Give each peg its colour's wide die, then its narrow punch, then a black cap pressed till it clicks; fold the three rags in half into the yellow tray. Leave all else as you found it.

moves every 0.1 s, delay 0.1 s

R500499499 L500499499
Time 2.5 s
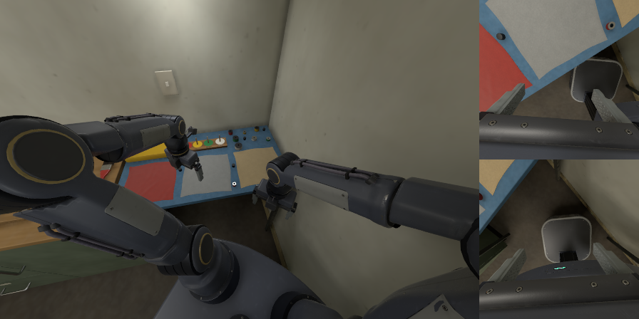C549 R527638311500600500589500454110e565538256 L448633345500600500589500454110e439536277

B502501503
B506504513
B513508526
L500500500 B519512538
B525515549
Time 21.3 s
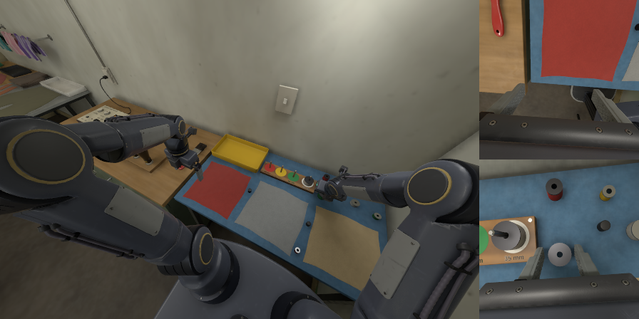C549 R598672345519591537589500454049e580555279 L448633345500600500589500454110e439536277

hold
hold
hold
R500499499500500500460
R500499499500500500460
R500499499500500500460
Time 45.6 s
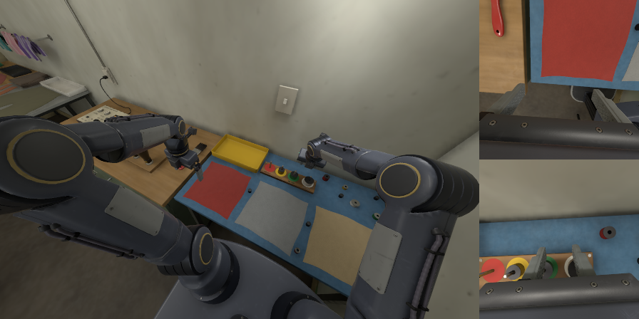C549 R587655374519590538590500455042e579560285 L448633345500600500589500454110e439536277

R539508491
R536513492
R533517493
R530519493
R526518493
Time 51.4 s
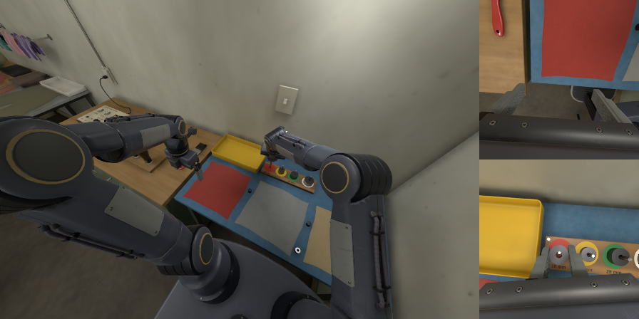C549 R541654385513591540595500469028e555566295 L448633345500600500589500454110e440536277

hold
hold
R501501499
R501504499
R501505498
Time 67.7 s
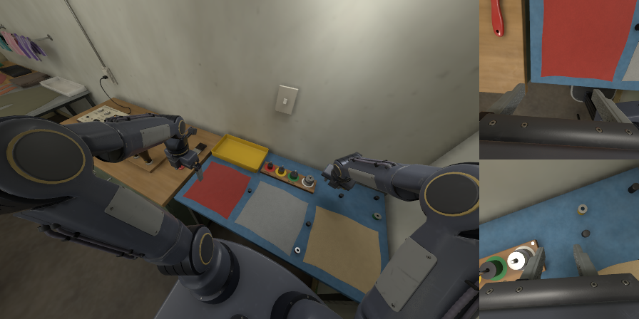C549 R606655347529591530572500430046e579550273 L448633345500600500589500454110e439536277

R541505472500516499500
R540505472500516499500
R538506473500515500500
R537507474500514500500
R536508475500512500500
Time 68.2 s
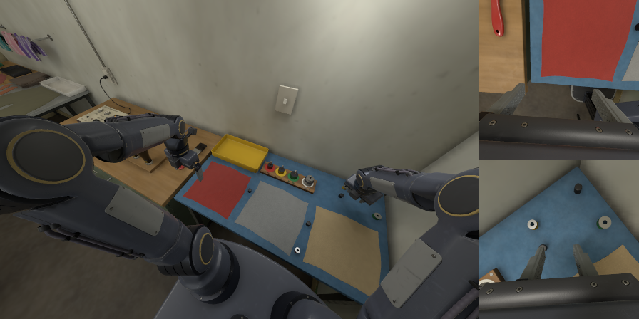C549 R628659332537591520547500412046e584550270 L448633345500600500589500454110e439536277

R535510476500511500500
R532511479500510500500
R531512480500510499500
R528511482500509499500e514510502
R524511484500508500500e515509501
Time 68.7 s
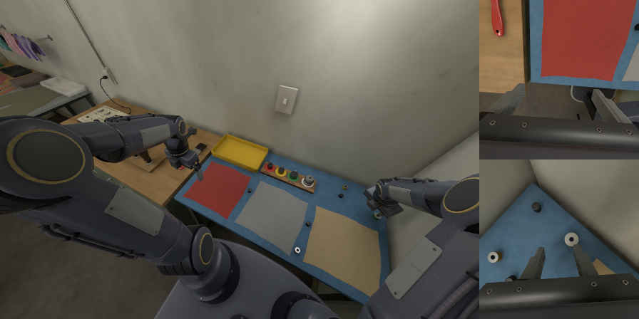C549 R644664322540591513531500405046e589553271 L448633345500600500589500454110e439536277

R515507490500505500500
hold
R500499499
hold
R500500499
R501504499
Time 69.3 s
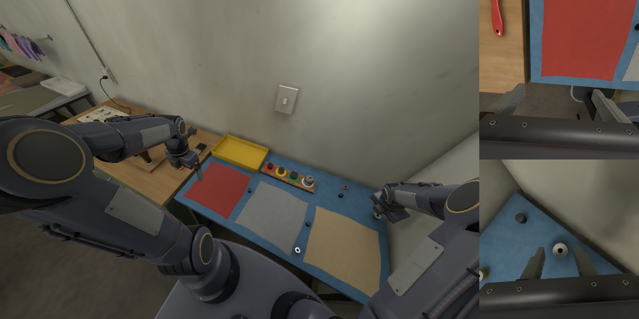C549 R650667319541591510526500403046e593556272 L448633345500600500589500454110e439536277

R502509499
R503512499
R502513499
R500513499501500500500
R499511499
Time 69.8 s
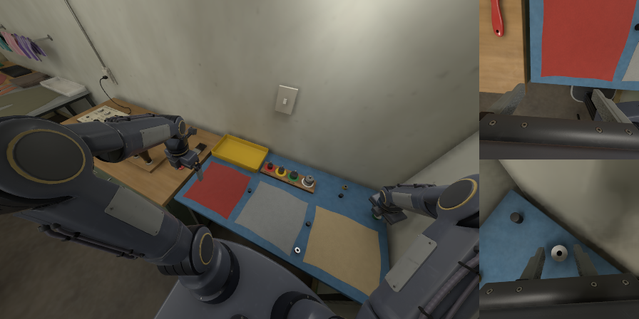C549 R651673319541591511526500403046e594559275 L448633345500600500589500454110e439536277

R499507499
R500502499
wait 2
R500499499500500500460
R500499499500500500460
R500499499500500500460
hold
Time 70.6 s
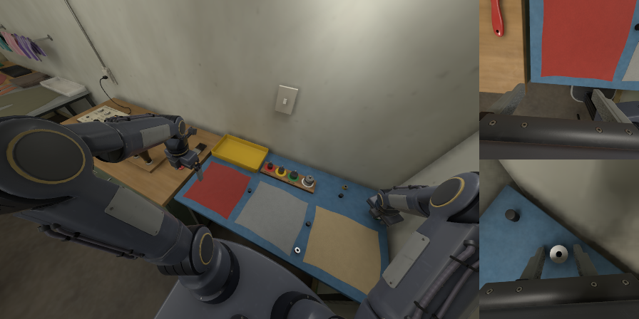C549 R651675319541591511526500403046e594560276 L448633345500600500589500454110e439536277

hold
R499500499500500500465
hold
hold
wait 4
R496487502
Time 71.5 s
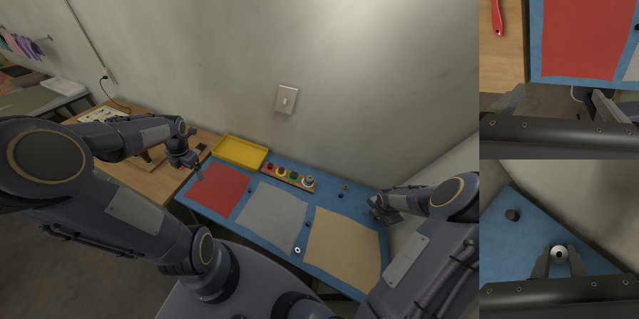C549 R650675319541591511526500403026e594560276 L448633345500600500589500454110e439536277

R491475504
R487470508500498500500
R483475510500495500500
R478480514500492500500
R472481518500489500500
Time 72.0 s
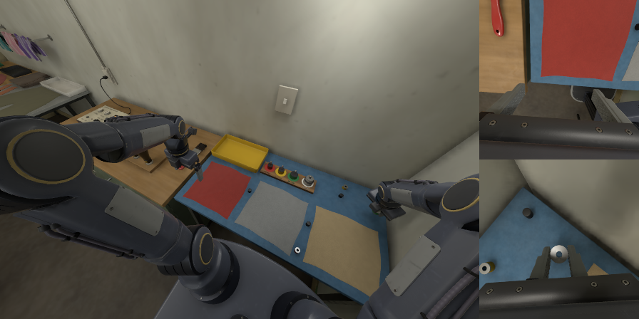C549 R645665322540591512529500404026e591555272 L448633345500600500589500454110e439536277

R467483522500488500500
R464485525501488500500
R461488526500488500500
R460489526500488500500
R459492527500487500500
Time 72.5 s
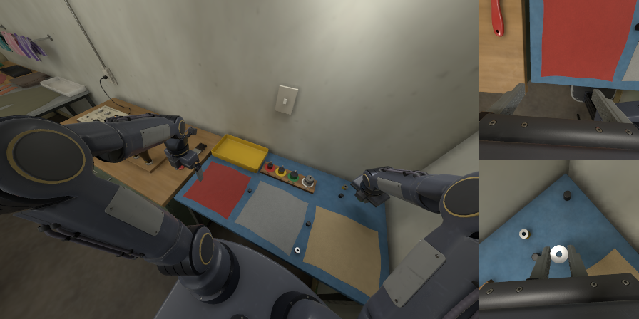C549 R628657334537591520548500412026e584550270 L448633345500600500589500454110e439536277

R460494526500487501500
R461496525500487501500
R461496525501487500500
R461496525501487500500
R460497525501487500500e494505509
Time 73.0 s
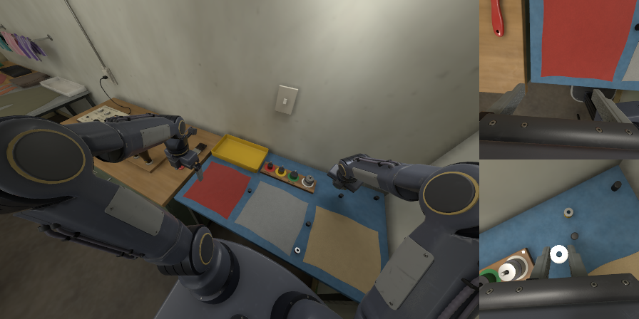C549 R607654348531591528567500426026e578550273 L448633345500600500589500454110e439536277

R463498522500488500500
R462498523500488500500
R463498522500489500500
R464499521501490500500
R467500519501491501500
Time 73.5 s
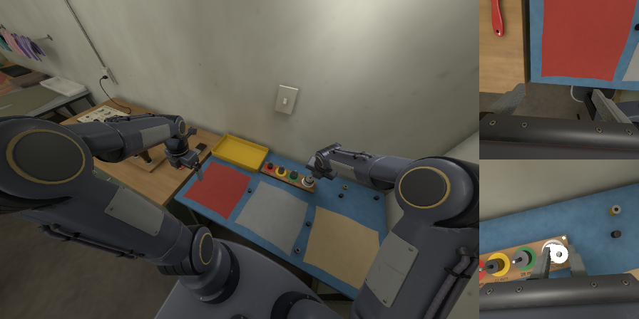C549 R585654362524591535583500444026e572553279 L448633345500600500589500454110e439536277

R469500518500493501500
R471501517500494500500
R474502514500495500500
R484500508
R495499502501499500500
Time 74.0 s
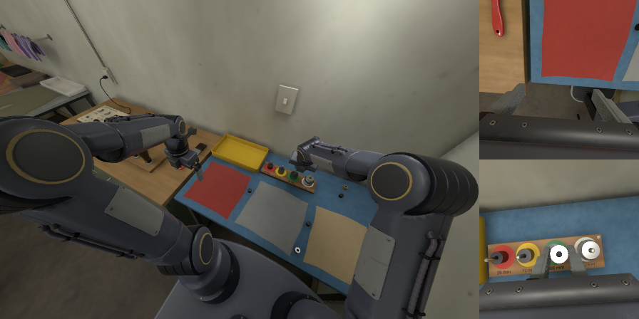C549 R570654371519591537589500454026e568557285 L448633345500600500589500454110e439536277

hold
hold
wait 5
R501500498
R501502498
R500504497
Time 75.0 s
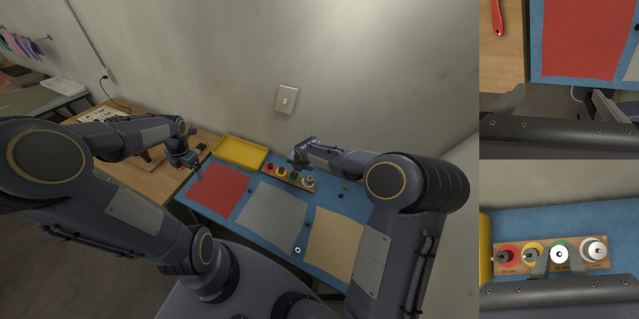C549 R569654371519591538589501454026e567556285 L448633345500600500589500454110e439536277

R500505497
R500505498
R500505499499499500500
R500505499
R500505498500500500500
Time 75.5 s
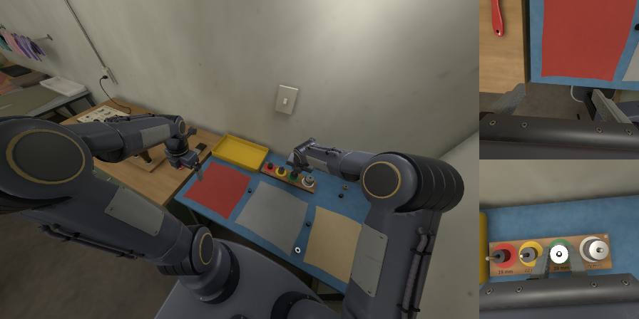C549 R569658370519591537589500455026e567558286 L448633345500600500589500454110e439536277

R501505498
R500505499
R500505499
R500505499
R501505498
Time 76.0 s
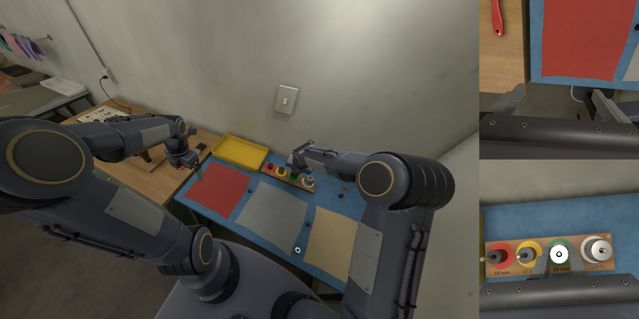C549 R569661370519591537589500454026e566559287 L448633345500600500589500454110e439536277

R501505498
R501505499
R500504499
R500504499
R500505498
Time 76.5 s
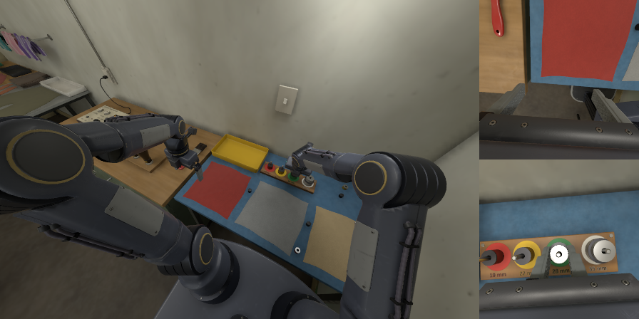C549 R569664370519591537589500454026e566560289 L448633345500600500589500454110e439536277

R500504499
R500501499
hold
hold
R500501499500500500512
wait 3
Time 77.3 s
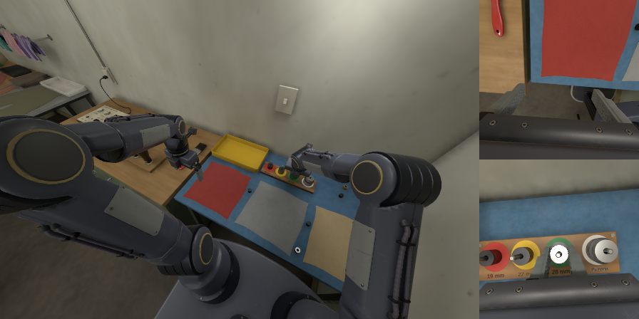C549 R569665370519591537589500454028e566561290 L448633345500600500589500454110e439536277

hold
hold
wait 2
R500486499501500500500
R502474498
R511470495
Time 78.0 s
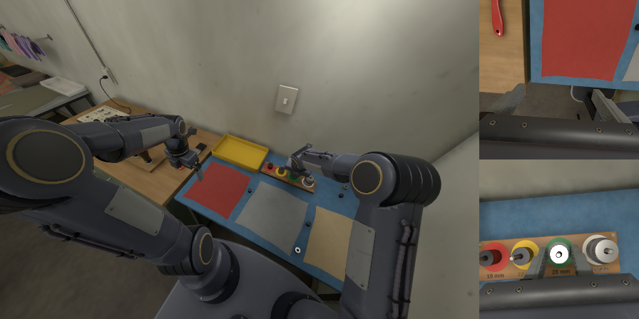C549 R569664370519591538589500454038e566560289 L448633345500600500589500454110e439536277

R523475493
R533484491
R537494490500501500500
R540501489
R543502489
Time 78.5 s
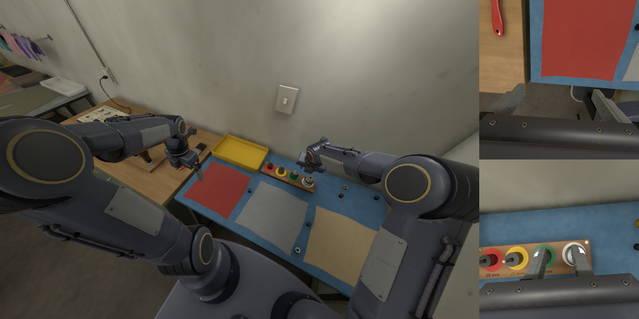C549 R583654367519590538589500454038e576555281 L448633345500600500589500454110e439536277

R546503488
R546503488
R544505488
R541505489
R540508489e526510493
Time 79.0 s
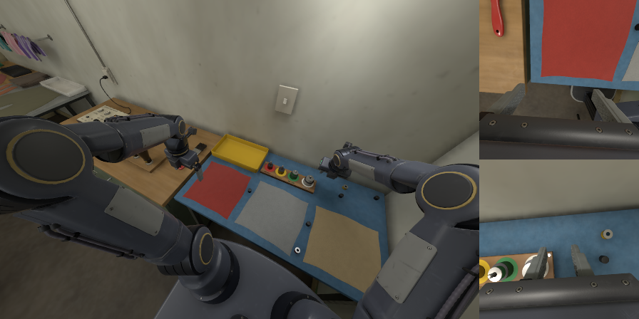C549 R604656362519591538589500454038e587556277 L448633345500600500589500454110e439536277

R539512490e526512494
R535515491
R532516491
R530517490
R526515492
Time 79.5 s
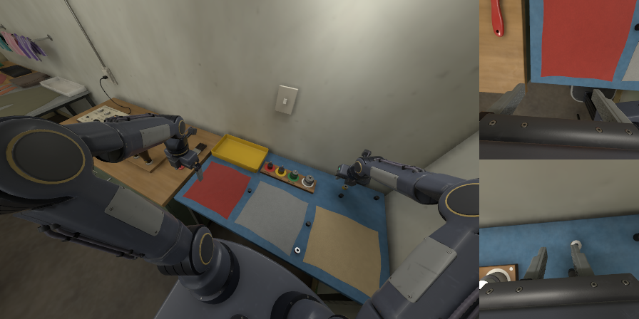C549 R624662357519591538589500454038e599562274 L448633345500600500589500454110e439536277

R515509495
R506503498
hold
hold
hold
hold
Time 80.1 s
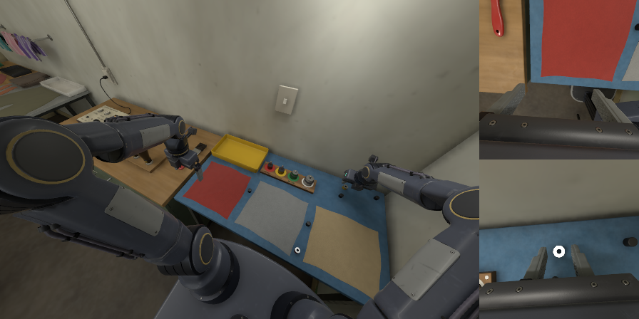C549 R631667356520590538589500454038e604566273 L448633345500600500589500454110e439536277

hold
R499499499
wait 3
R500505501
R500510502500499500500
R500513501
R500513500
R500513499
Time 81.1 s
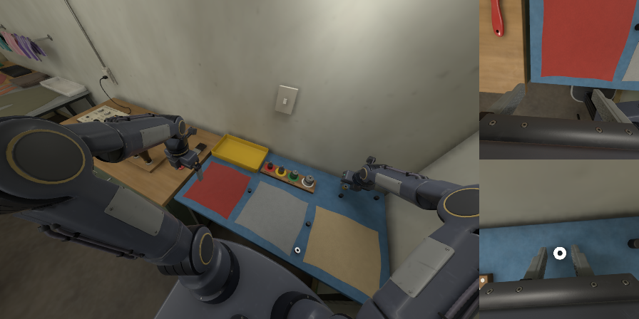C549 R631671356519591538589500455038e604569276 L448633345500600500589500454110e439536277

R500512499
R500506499
hold
hold
R500500499500500500461
hold
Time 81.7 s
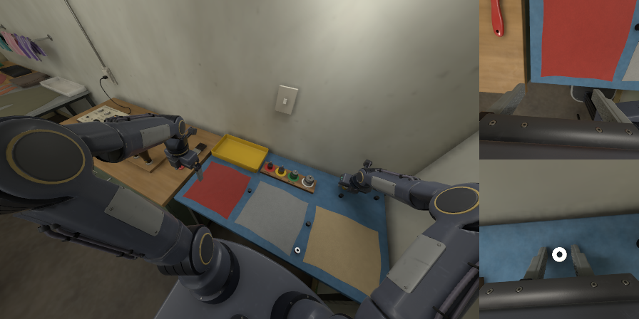C549 R631675356519591538589500454038e604570277 L448633345500600500589500454110e439536277

hold
hold
hold
hold
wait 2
R497486499
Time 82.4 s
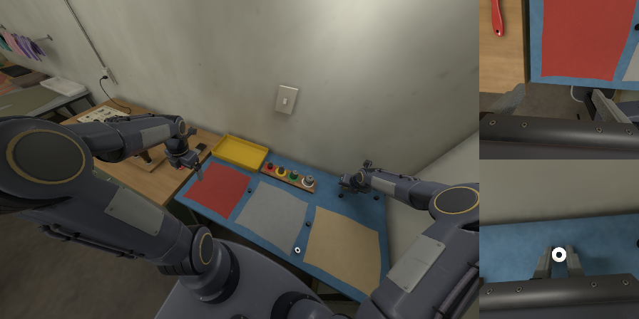C549 R631676356519591538589500454021e604570277 L448633345500600500589500454110e439536277

R494473500
R490469502
R485473504
R478476506500499500500
R471478508
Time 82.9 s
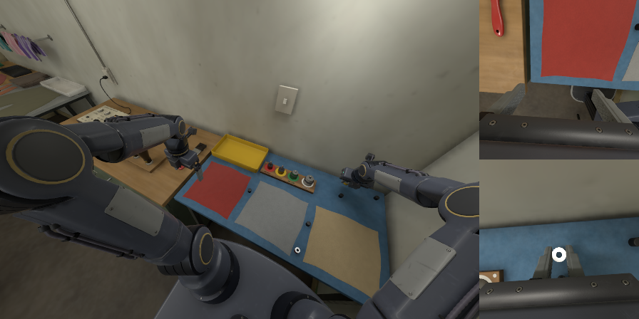C549 R627665357519591538589500455021e601564274 L448633345500600500589500454110e439536277

R464480510500498500500
R459483511
R457487512500498500500
R456491512
R457495510500499500500e480497509
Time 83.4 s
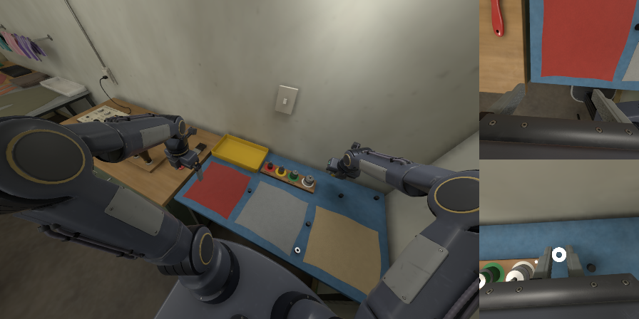C549 R606655364518591538590500457021e588557277 L448633345500600500589500454110e439536277

R457497509500499500500
R458498508500498500500
R457498508
R457498508500499500500
R459498509500499500500
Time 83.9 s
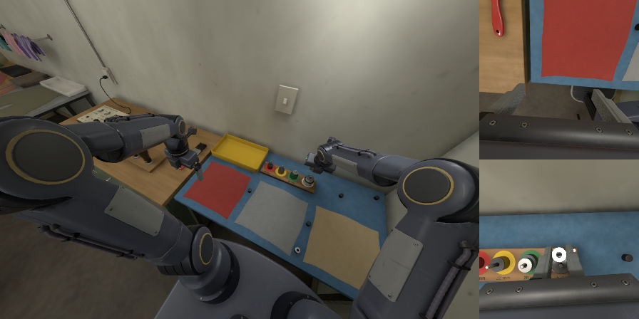C549 R583654369517591538591500459021e576556282 L448633345500600500589500454110e439536277

R461499510500498500500
R463499511
R464500511
R467501511501499500500
R469502511
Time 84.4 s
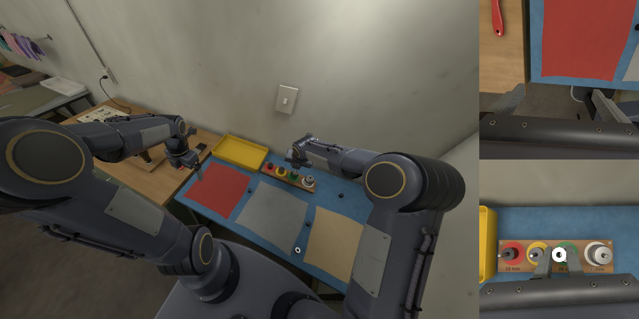C549 R563654375517591539592499461021e565559287 L448633345500600500589500454110e439536277

R474503510500499501500
R484502505
R495500501
hold
hold
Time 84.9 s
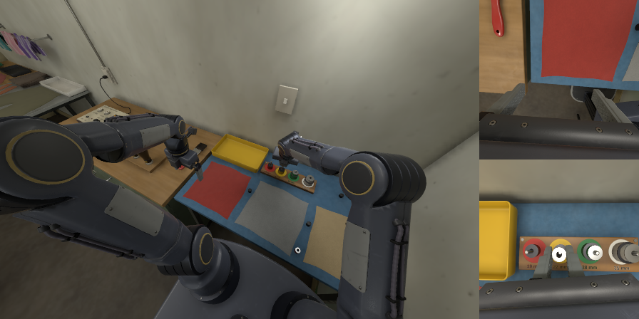C549 R554655378516591539593500462021e561561290 L448633345500600500589500454110e439536277

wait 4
R501499498
hold
hold
hold
R501500499
R501502499
R501504499501500499500
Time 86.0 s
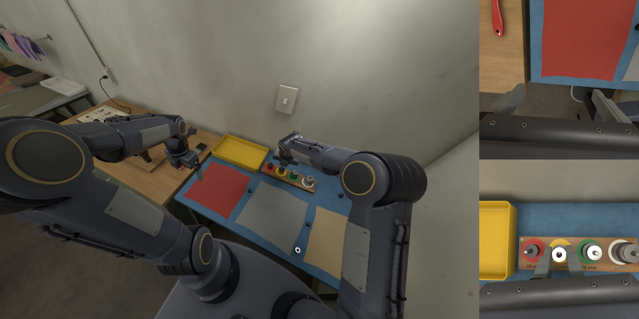C549 R555655378516591539593500462021e561561290 L448633345500600500589500454110e439536277

R500505499
R500505499
R500505499
R501505499
R500505499
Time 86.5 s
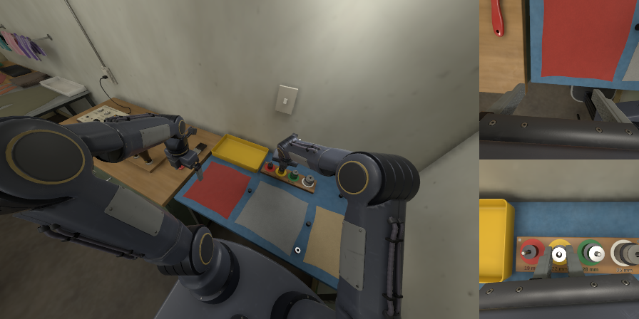C549 R554658378517590540593500462021e560562291 L448633345500600500589500454110e439536277

R500505498
R500505498
R501505499
R501505499
R501505499
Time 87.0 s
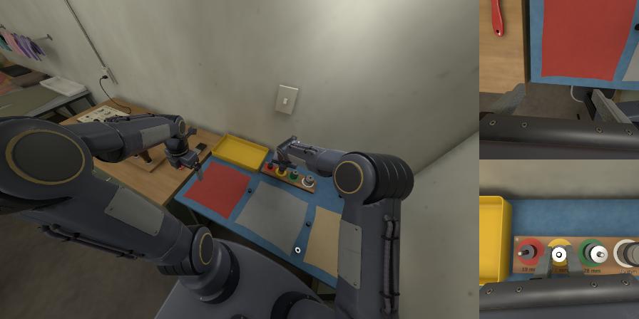C549 R555662378517590539593500462021e559564292 L448633345500600500589500454110e439536277

R500505499
R500505499
R500505499
R500505498
R501504498
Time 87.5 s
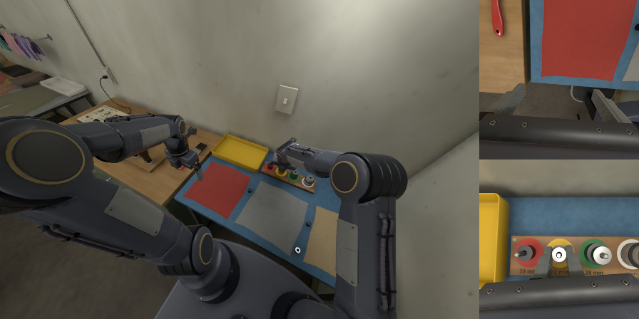C549 R554665378517590540593500462021e559565293 L448633345500600500589500454110e439536277

R501502499
hold
hold
R500500499500500500514
hold
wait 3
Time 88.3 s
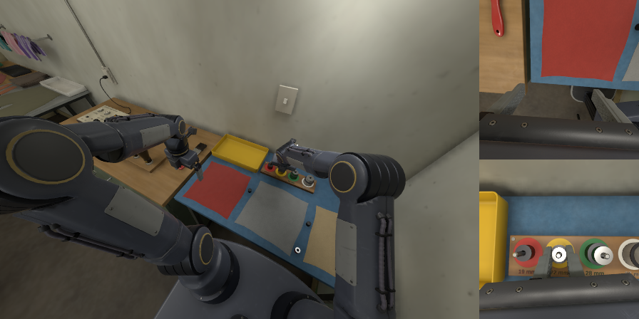C549 R555665378516590540593500462034e559565294 L448633345500600500589500454110e439536277

hold
hold
hold
R501486498500500501500
R503473497
R511468493500504501500
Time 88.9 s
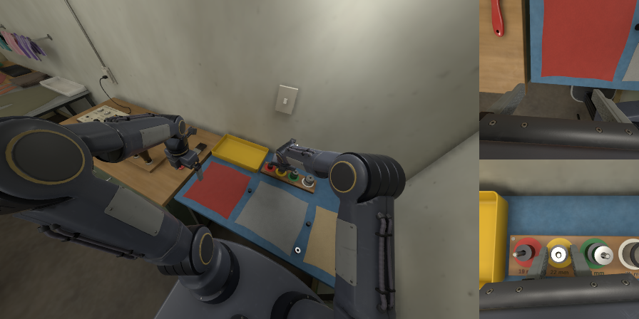C549 R554664378516591539593500462035e559565293 L448633345500600500589500454110e439536277

R521474487499508500500
R530484483498507500500
R534494481497504501500e524491488
R537500479497501502500
R539501478496500502500
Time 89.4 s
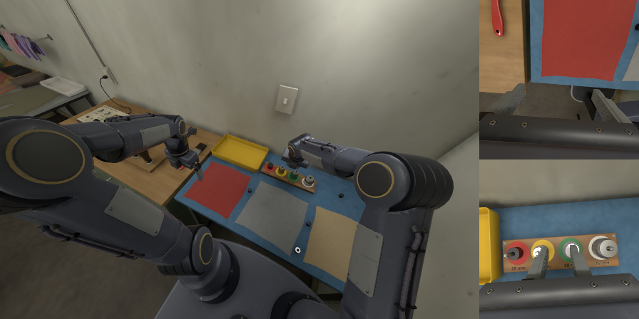C549 R566654372518592536589500455035e567557286 L448633345500600500589500454110e440536277

R541501477496500502500
R543502476496500502500
R543502476496500503500
R543503477496500503500
R540504478496500502500
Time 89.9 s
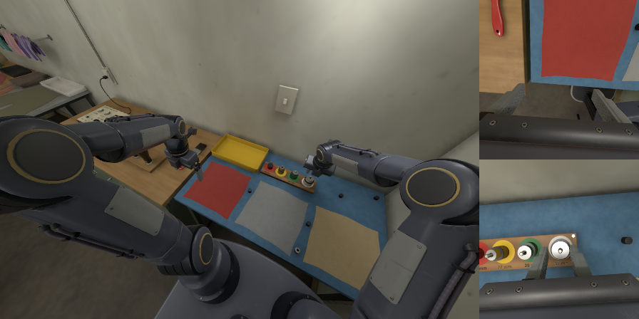C549 R587655361514595529589500454035e582555279 L448633345500600500589500454110e439536277

R540506478495500502500
R537510479495500502500
R536513481496500502500
R534516482496500502500
R531516484496500502500
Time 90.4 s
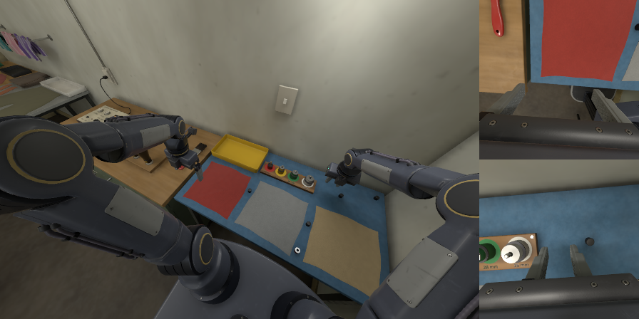C549 R609660350510597521589500455035e596559273 L448633345500600500589500454110e439536277

R529517485496501502500
R524515487497500501500
R515510491498500501500
hold
hold
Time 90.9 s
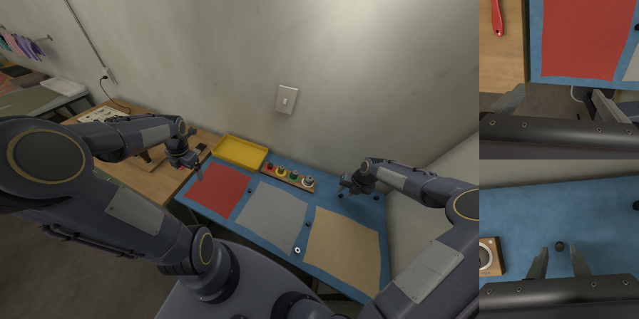C549 R621668344507599515589501454035e602564273 L448633345500600500589500454110e439536277

hold
hold
hold
R500499500
hold
hold
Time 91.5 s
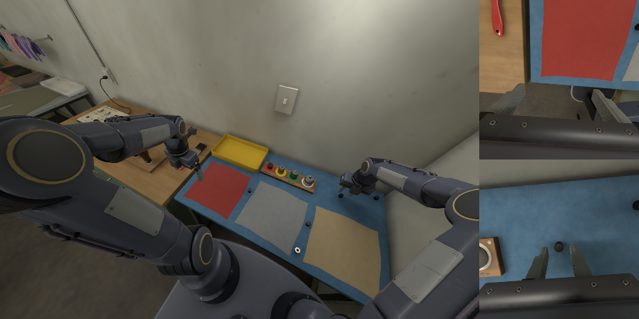C549 R621667344507599515589500454035e602564273 L448633345500600500589500454110e439536277

hold
L512501494500504500460
L525503489500508500460
L533504486500510500460
L535504484500511500500
L536505483500511500500
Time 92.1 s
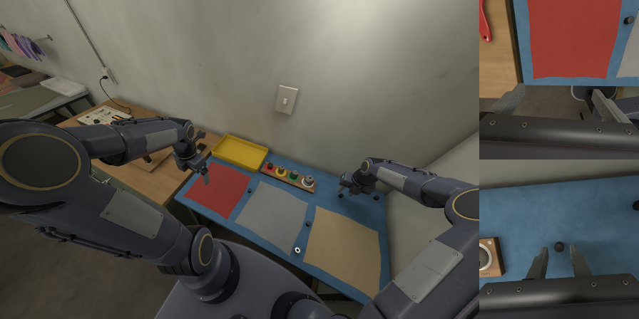C549 R621667344507599515589500454035e602564273 L458635341500600500583500444103e438536276

L538505482500512499460
L539506482500512499460
L539507481500513499469
L541508479500513500500
L541508479500513500500
